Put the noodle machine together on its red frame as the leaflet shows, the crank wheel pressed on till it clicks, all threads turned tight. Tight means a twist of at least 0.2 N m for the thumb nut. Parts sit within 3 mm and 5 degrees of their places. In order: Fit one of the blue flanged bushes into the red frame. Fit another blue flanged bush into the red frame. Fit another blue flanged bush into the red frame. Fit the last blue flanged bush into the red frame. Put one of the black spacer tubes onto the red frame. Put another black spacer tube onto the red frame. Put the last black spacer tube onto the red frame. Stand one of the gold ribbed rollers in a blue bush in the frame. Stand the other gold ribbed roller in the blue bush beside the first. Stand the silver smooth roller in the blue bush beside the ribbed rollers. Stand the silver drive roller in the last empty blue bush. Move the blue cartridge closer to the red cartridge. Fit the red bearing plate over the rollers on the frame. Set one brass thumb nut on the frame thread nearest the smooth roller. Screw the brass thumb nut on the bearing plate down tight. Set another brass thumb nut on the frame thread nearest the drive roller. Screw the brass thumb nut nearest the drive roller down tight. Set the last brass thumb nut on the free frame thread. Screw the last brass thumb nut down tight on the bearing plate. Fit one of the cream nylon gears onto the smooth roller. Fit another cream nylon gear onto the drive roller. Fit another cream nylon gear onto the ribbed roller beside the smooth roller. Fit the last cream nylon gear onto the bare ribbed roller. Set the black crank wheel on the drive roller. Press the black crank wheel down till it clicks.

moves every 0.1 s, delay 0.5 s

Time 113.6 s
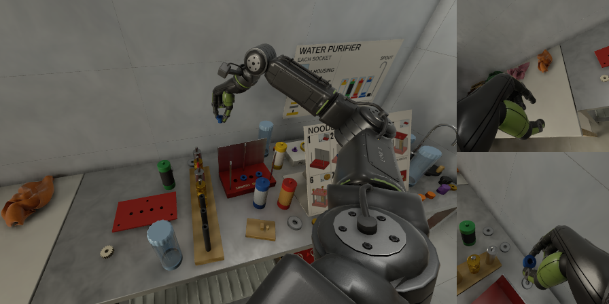C540 R496583394487599489437500578009t515530624i516564625m507545562r490542556l478542551e577560340 L385559256500600500557500418019t515477625i515430625m506457575r490460566l478461559e390532162 E456540

R511508481499519500500
R510512483499518500500
R507517486500518500500
R505520490500518500500
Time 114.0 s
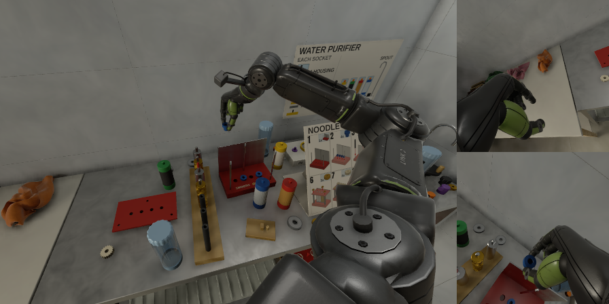C540 R501585385484598493461500592009t515530624i516564625m507545562r490542556l478542551e586557334 L385559256500600500557500418019t515477625i515430625m506457575r490460566l478461559e390532162 E456540

R502522494500515500500
R501521497500511500500
R500513498
R500503499500502500500
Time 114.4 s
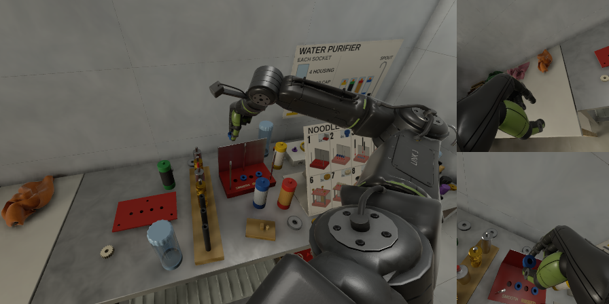C540 R506589378483598498487500599009t516530624i516564625m507545562r490543556l478542551e590555331 L385559256500600500557500418019t515477625i515430625m506457575r490460566l478461559e390532162 E456540

R501499499
hold
hold
hold
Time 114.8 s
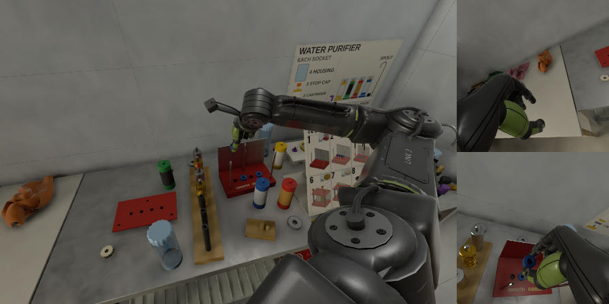C540 R507598375482598502509500600009t516530624i516564625m507545562r490543556l478542551e588557332 L385559256500600500557500418019t515477625i515430625m506457575r490460566l478461559e390532162 E456540

hold
R501500499
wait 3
R502511500
R503523500
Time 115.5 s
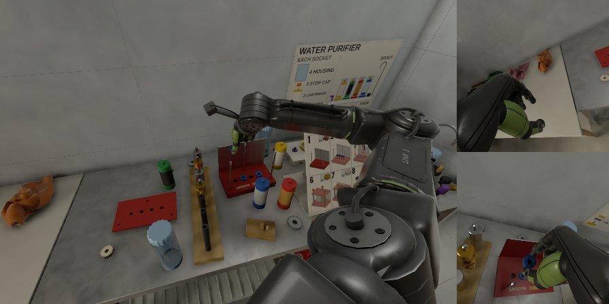C540 R507599375483598502511500599009t516530624i516564625m507545562r490543556l478542551e588557332 L385559256500600500557500418019t515477625i515430625m506457575r490460566l478461559e390532162 E456540

R504529500
R505530501
R504530501500500500500
R503531500
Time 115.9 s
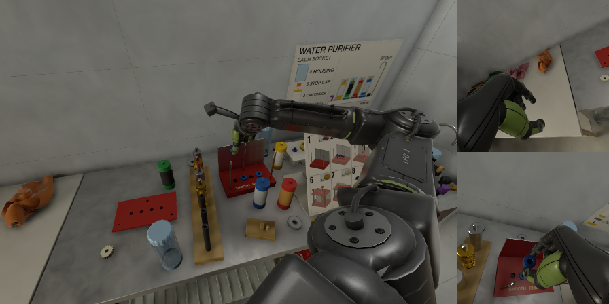C540 R507600375482598502511500599009t516530624i516564625m507545562r490543556l478542551e588557332 L385559256500600500557500418019t515477625i515430625m506457575r490460566l478461559e390532162 E456540

R501531499
R500530499
R500529499
R500525498
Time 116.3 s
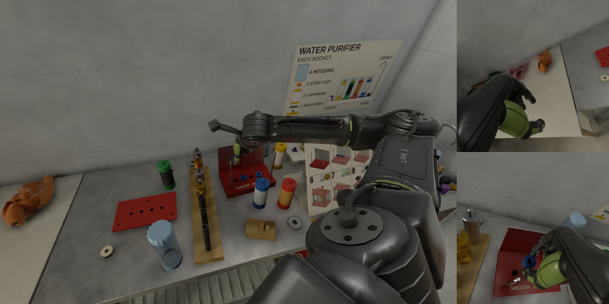C540 R509613376483598502511500599009t516530624i516564625m507545562r490543556l478542551e589557331 L385559256500600500557500418019t515477625i515430625m506457575r490460566l478461559e390532162 E456540

R501515498
hold
hold
hold
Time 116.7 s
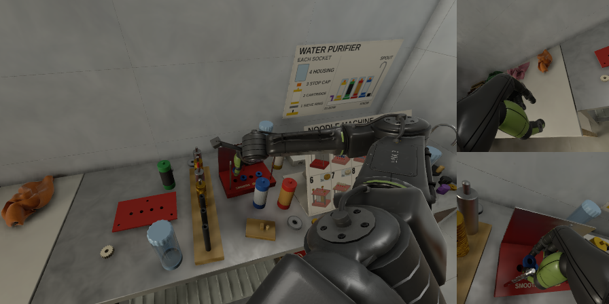C540 R509627376483598502511500599009t516530624i516564625m507545562r490543556l478542551e588560332 L385559256500600500557500418019t515477625i515430625m506457575r490460566l478461559e390532162 E456540

hold
R500500500
R500502501
R500504501
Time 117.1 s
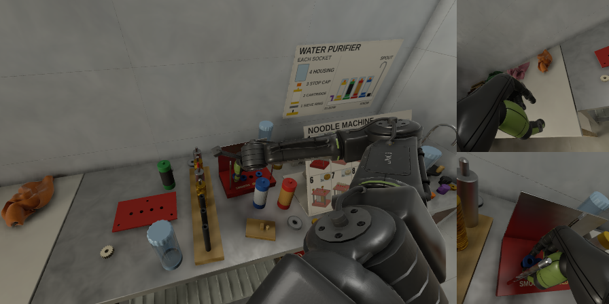C540 R510632376483598502511500599009t516530624i516564625m507545562r490543556l478542551e587563333 L385559256500600500557500418019t515477625i515430625m506457575r490460566l478461559e390532162 E456540

R500504500
R500503499
R500502499
R501503499
R501504499
hold
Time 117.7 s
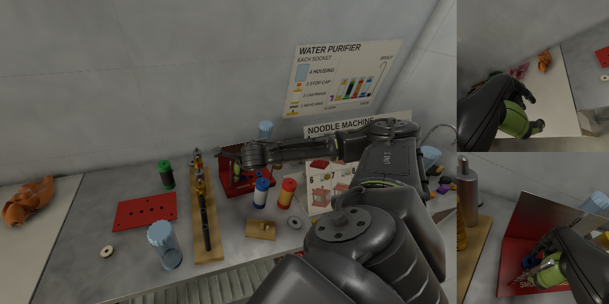C540 R509634376483598502511500599009t516530624i516564625m507545562r490543556l478542551e586563333 L385559256500600500557500418019t515477625i515430625m506457575r490460566l478461559e390532162 E456540

hold
hold
R500500499
R500502499t501519494
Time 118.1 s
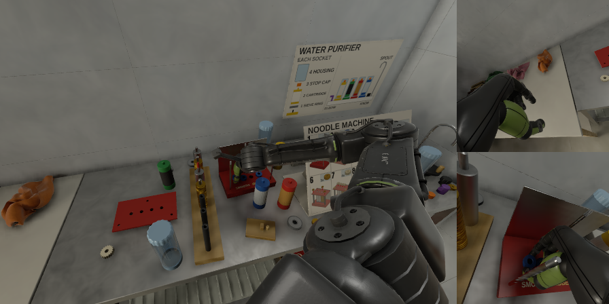C540 R509635376483598502511500599009t516530624i516564625m507545562r490543556l478542551e586564333 L385559256500600500557500418019t515477625i515430625m506457575r490460566l478461559e390532162 E456540

R500502499
R500502499
hold
hold
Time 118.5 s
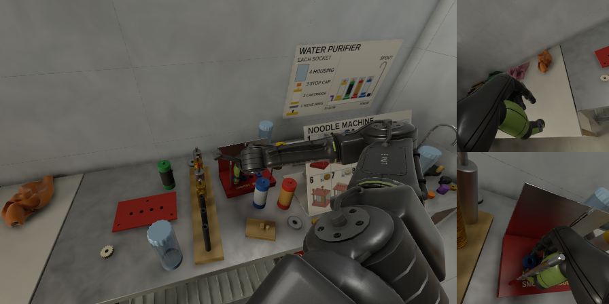C540 R509636376483598502511500599009t516530624i516564625m507545562r490543556l478542551e586564333 L385559256500600500557500418019t515477625i515430625m506457575r490460566l478461559e390532162 E456540

Rt500510497i501490497
Rt501500500i500499500
Rt500498500i500502500
Rt500496500i500504500
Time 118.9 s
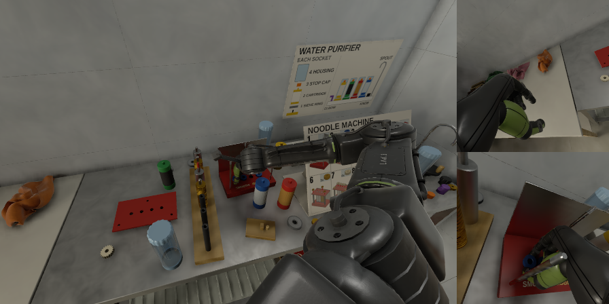C540 R509637377483598502511500599009t516530624i516564625m507545562r490543556l478542551e586565334 L385559256500600500557500418019t515477625i515430625m506457575r490460566l478461559e390532162 E456540

Rt500496500i500504500
R501502499t500496500
Rt500496500i500503500
Rt500496501i501504501
Rt499496501i500504501
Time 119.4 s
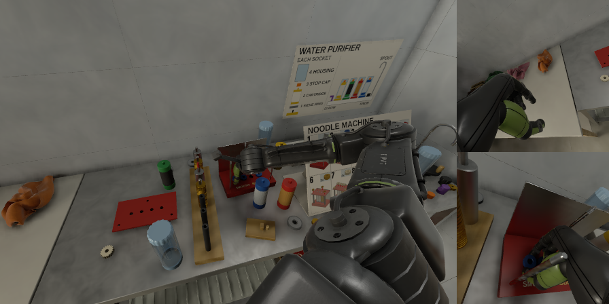C540 R509637377483598502511499599012t516529624i516566625m507545562r490543556l478542551e586565334 L385559256500600500557500418019t515477625i515430625m506457575r490460566l478461559e390532162 E456540

Rt499496501
R500494499i500503500
R500481499t500496500i500503500
R500467500t500499500i499500500m500499503r500499502l500499501
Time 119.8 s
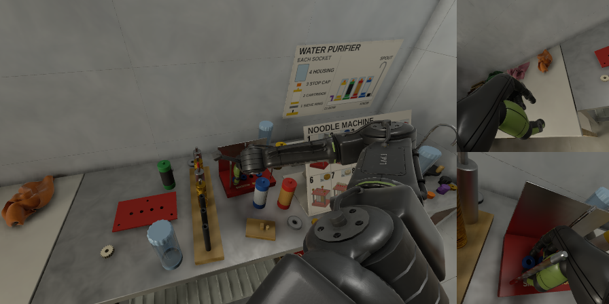C540 R509637377483598502511500599015t516527623i516567625m507545562r490543556l478542551e586564334 L385559256500600500557500418019t515477625i515430625m506457575r490460566l478461559e390532162 E456540

R501461499m500499506r500500504l501497503
R501460499t500501500r500499504l501498505
R500460499m499500506
R500460499m499500506r500497504l500500502
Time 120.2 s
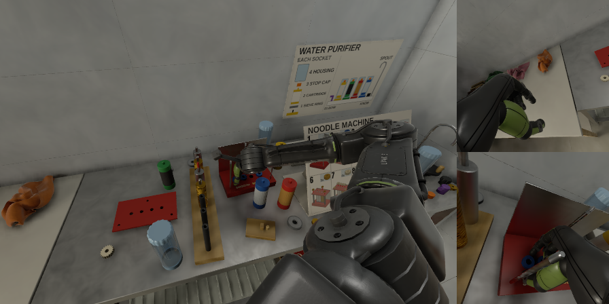C540 R509635376483598502511500599020t515523624i516571625m507545562r490543556l478542551e586564333 L385559256500600500557500418019t515477625i515430625m506457575r490460566l478461559e390532162 E456540

R500461500r500498504l500500502
R499460499500496499500r500499505
R498459497501489498500m500500502r500500502l500500502
R495459494501485498500r500500502
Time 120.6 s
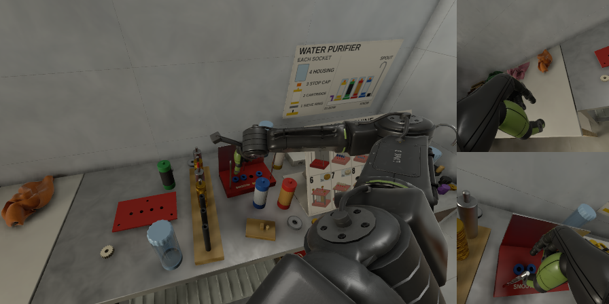C540 R509619376483598502511500599020t515523624i515570626m507544568r490542560l479539555e588559332 L385559256500600500557500418019t515477625i515430625m506457575r490460566l478461559e390532162 E456540

R490460490501483498500l500500502
R485464485501482497500
R481467481501481497500
R478469479501481497500e486503512 Le500500501
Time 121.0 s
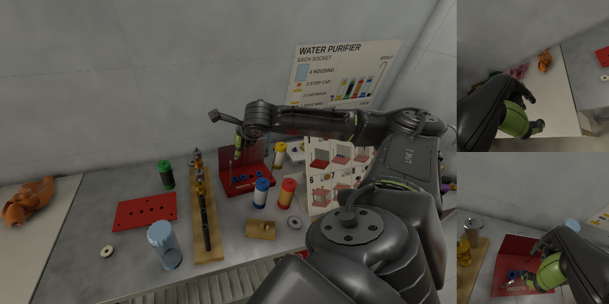C540 R509602376483599501507500600019t516523624i515571626m506544573r490540565l478539557e590556331 L385559256500600500557500418019t515477625i515430625m506457575r490460566l478461559e390532162 E456540

R478471479502482497500
R477470478502482497500
R477472477501482497500
R477471477501482498500
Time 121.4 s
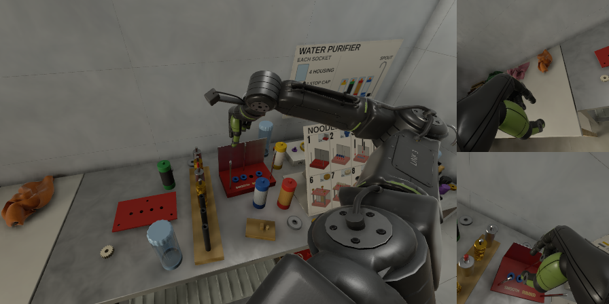C540 R504586371487599499481498598019t516523624i515571626m506544574r490540566l478539559e589555331 L385559256500600500557500418019t515477625i515430625m506457575r490460566l478461559e390532162 E456540

R478471477501482498500
R478471477501482497500
R477471477501482497500
R479477479501482497500
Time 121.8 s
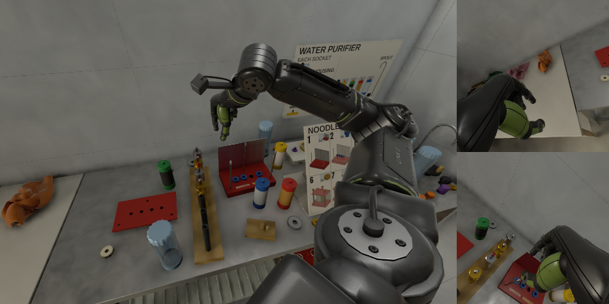C540 R495574362492600499455498589019t516523624i515571626m506544574r490540566l478539560e581557337 L385559256500600500557500418019t515477625i515430625m506457575r490460566l478461559e390532162 E456540

R482489481501484498500
R488497487501488499500
R496499494
R500499498
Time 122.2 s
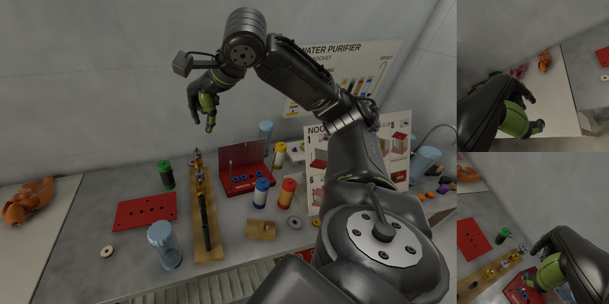C540 R485562353497600499433499574019t516523624i515571626m506544574r490540566l478539560e568556344 L385559256500600500557500418019t515477625i515430625m506457575r490460566l478461559e390532162 E456540

hold
hold
B499499500
B496495502
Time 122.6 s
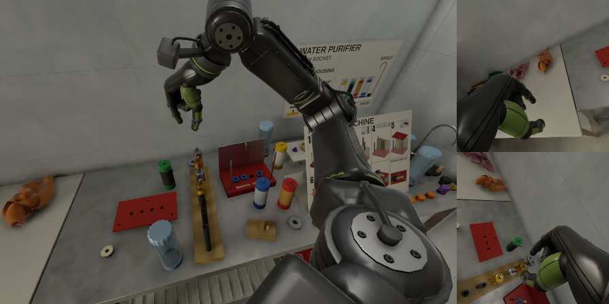C540 R478558346500600500419500558019t516523624i515571626m506544574r490540566l478539560e558555348 L386559256500600500557500418019t515477625i515430625m506457575r490460566l478461559e391532162 E456540

B491488504
R504499500 B487481506
B482476507
B478471509
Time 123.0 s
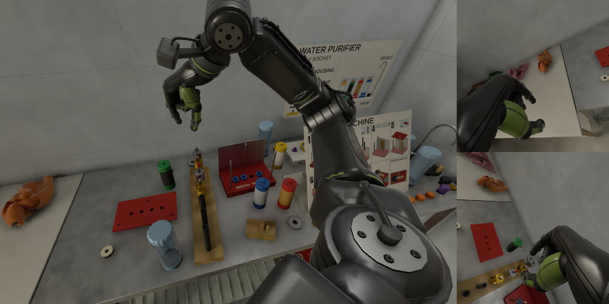C540 R478558346500600500419500558019t516523624i515571626m506544574r490540566l478539560e557555348 L385559256500600500557500418019t515477625i515430625m506457575r490460566l478461559e391532162 E456540

B474465511
B471460513
B468455515
B466452516
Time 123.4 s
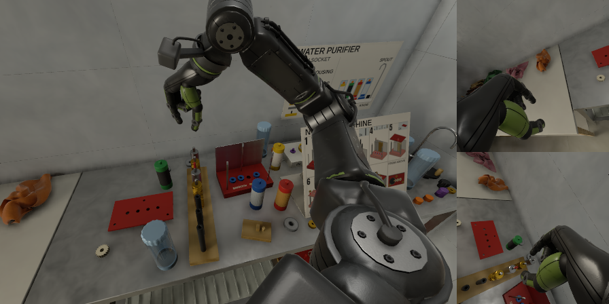C540 R479558346500600500419500558019t516523624i515571626m506544574r490540566l478539560e558555348 L386559256500600500557500418019t515477625i515430625m506457575r490460566l478461559e390532163 E456540

B463448517
B461446517
B459443518
B458442518
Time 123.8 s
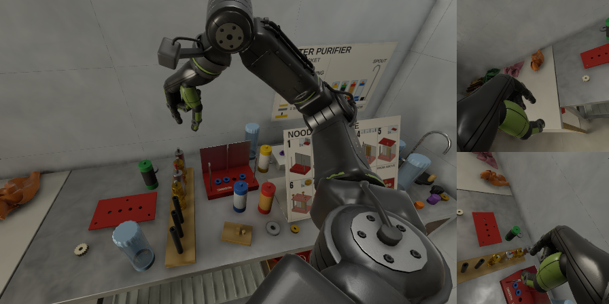C540 R478558346500600500419500558019t516523624i515571626m506544574r490540566l478539560e556555348 L386559256500600500557500418019t515477625i515430625m506457575r490460566l478461559e388532163 E456540

B457442519
B458441519
B458441519
B459443518
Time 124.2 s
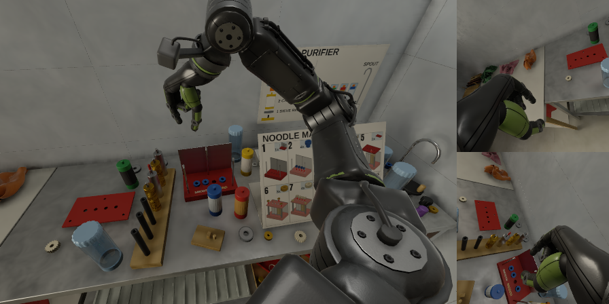C540 R478558346500600500419500558019t516523624i515571626m506544574r490540566l478539560e555555347 L386559256500600500557500418019t515477625i515430625m506457575r490460566l478461559e387532163 E456540

B460446517
B462447517
B464450516
B467454515
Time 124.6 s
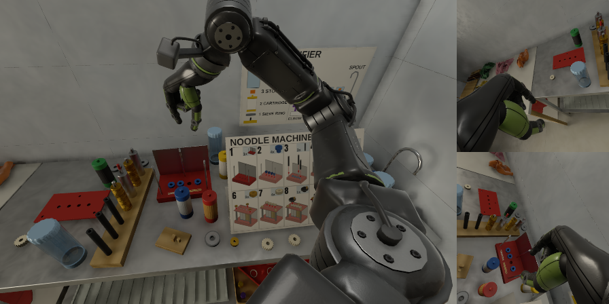C540 R478558346500600500419500558019t516523624i515571626m506544574r490540566l478539560e554555347 L385559256500600500557500418019t515477625i515430625m506457575r490460566l478461559e386532163 E456540

B471460513
B474464512
B477469510
B481474508
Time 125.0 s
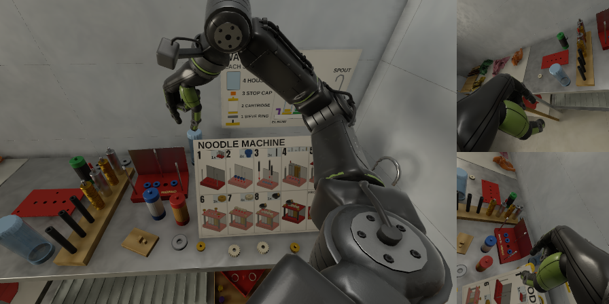C540 R478558346500600500419500558019t516523624i515571626m506544574r490540566l478539560e554555347 L385559256500600500557500418019t515477625i515430625m506457575r490460566l478461559e386532163 E456540

B485480506
B490486504
B494493503
hold
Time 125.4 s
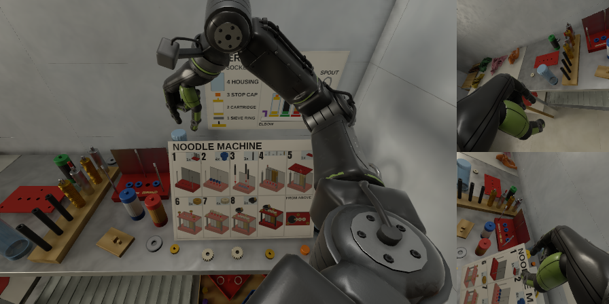C540 R478558346499600500419500558019t516523624i515571626m506544574r490540566l478539560e555555347 L385559256500600500557500418019t515477625i515430625m506457575r490460566l478461559e387532162 E456540

hold
hold
hold
hold
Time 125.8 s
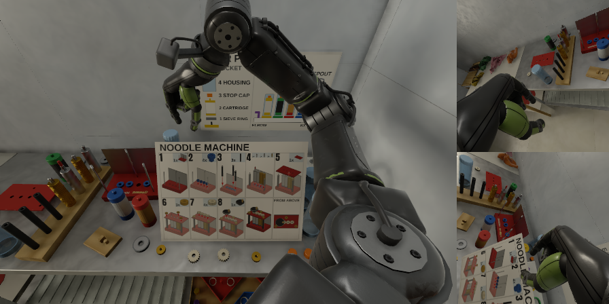C540 R478558346499600500419499558019t516523624i515571626m506544574r490540566l478539560e555555348 L385558256499600500557500418019t515477625i515430625m506457575r490460566l478461559e389532162 E456540

hold
R502499499
hold
hold
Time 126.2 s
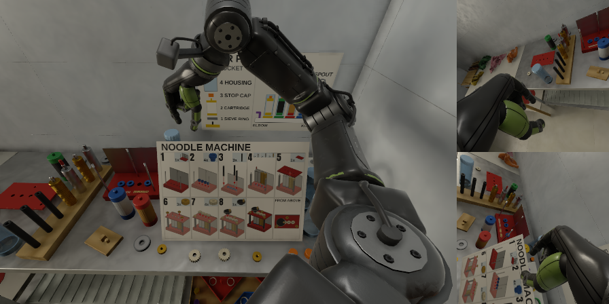C540 R478558346500600500419500558019t516523624i515571626m506544574r490540566l478539560e558555348 L385559256500600500557500418019t515477625i515430625m506457575r490460566l478461559e391532162 E456540

hold
Re503497499
Re509489497
Re513482495
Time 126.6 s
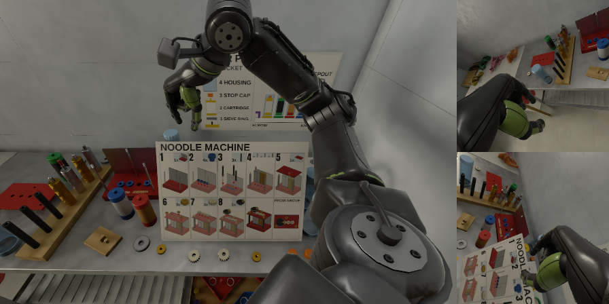C540 R478558346500600500419500558019t516523624i515571626m506544574r490540566l478539560e557555348 L385559256500600500557500418019t515477625i515430625m506457575r490460566l478461559e390532162 E456540

Re515481494
Re514483494
Re511484494
Re510484494
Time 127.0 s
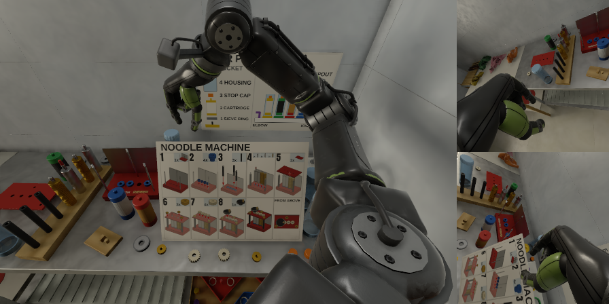C540 R478558346500600500419500558019t516523624i515571626m506544574r490540566l478539560e558554348 L386559256500600500557500418019t515477625i515430625m506457575r490460566l478461559e391532162 E456540

Re509485494
Re508483493
Re508485493
Re506487494
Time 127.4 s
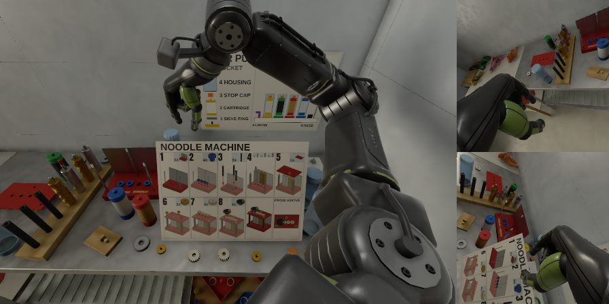C540 R478558346500600500419500558019t516523624i515571626m506544574r490540566l478539560e563547346 L385559256500600500557500418019t515477625i515430625m506457575r490460566l478461559e390532162 E456540

Re506485493
Re506483492
Re506484492
Re505485492
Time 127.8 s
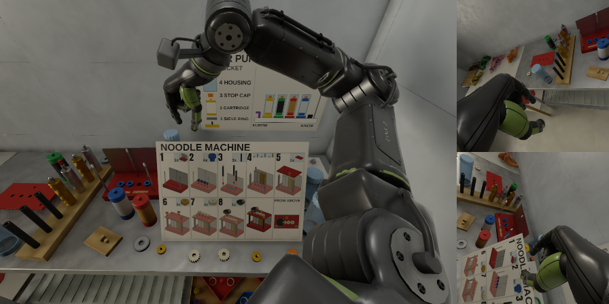C540 R478558346500600500419500558019t516523624i515571626m506544574r490540566l478539560e568540343 L385559256500600500557500418019t515477625i515430625m506457575r490460566l478461559e390532162 E456540

Re505484491
Re504483490
Re504482490
Re503481489
